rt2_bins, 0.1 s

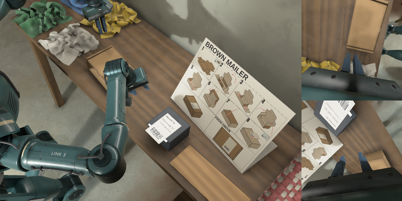R 526 -224 173, 45 6 -89, -82 42 -38, 40. L 596 140 160, -1 -21 -98, -100 3 0, 9. Base. Camera 120 -810 1094, 36 46 -81, 79 -61 0

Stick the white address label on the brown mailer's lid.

0 118 113 126 119 120 139 161 128 128 128 128 128 128 233 128 128 128
